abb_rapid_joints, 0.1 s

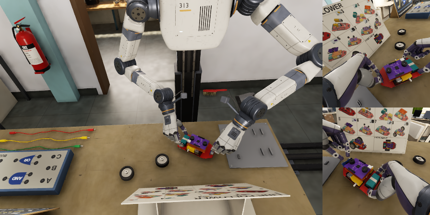R joints -15 24 -36 116 -14 -45 78, 380 -60 25, 16 51 -84, 96 -27 2, 34, tips 20 14 124, 16 82 125, 6 44 73, -10 40 65, -22 40 58. L joints 46 45 -82 104 49 -33 40, 456 65 68, -19 -32 -93, -85 52 0, 2, tips 15 -34 124, 16 -59 126, 6 -44 74, -10 -40 66, -22 -39 60. Torso joints 838. Base. Camera 932 -108 771, -72 -5 -70, -1 100 -7
T_ROB_R: MoveAbsJ [-15.0,23.9,-36.0,115.5,-14.0,-45.0,77.7], vmax, fine, tool0;
T_ROB_R: g_MoveTo 33.9;
T_ROB_R: Set_thumb [20.1,13.9,123.9];
T_ROB_R: Set_index [16.3,82.1,125.0];
T_ROB_R: Set_middle [6.1,43.7,73.2];
T_ROB_R: Set_ring [-9.6,40.0,65.2];
T_ROB_R: Set_little [-21.6,39.7,58.5];
T_ROB_L: MoveAbsJ [45.5,45.4,-81.8,104.2,48.9,-33.0,40.4], vmax, fine, tool0;
T_ROB_L: g_MoveTo 2.4;
T_ROB_L: Set_thumb [15.2,-33.7,124.4];
T_ROB_L: Set_index [16.0,-58.8,125.7];
T_ROB_L: Set_middle [6.3,-43.6,73.8];
T_ROB_L: Set_ring [-9.9,-39.7,66.1];
T_ROB_L: Set_little [-21.6,-39.3,59.8];
Set_torso [837.9];
Set_base [0.0,0.0,0.0];

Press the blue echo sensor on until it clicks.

T_ROB_R: MoveAbsJ [-14.9,23.8,-36.2,114.3,-13.9,-45.0,77.5], vmax, fine, tool0;
T_ROB_R: g_MoveTo 31.7;
T_ROB_R: Set_thumb [15.1,15.4,123.9];
T_ROB_R: Set_index [15.4,79.0,125.0];
T_ROB_R: Set_middle [6.1,43.7,72.5];
T_ROB_R: Set_ring [-9.6,40.0,65.3];
T_ROB_R: Set_little [-21.5,39.7,58.5];
T_ROB_L: MoveAbsJ [44.2,44.1,-80.4,106.2,40.3,-38.3,44.4], vmax, fine, tool0;
T_ROB_L: g_MoveTo 0.8;
T_ROB_L: Set_thumb [15.2,-34.7,124.4];
T_ROB_L: Set_index [15.9,-57.3,125.8];
T_ROB_L: Set_middle [6.3,-43.6,73.9];
T_ROB_L: Set_ring [-9.9,-40.2,65.8];
T_ROB_L: Set_little [-21.4,-39.4,59.9];
Set_base [0.0,0.1,0.0];
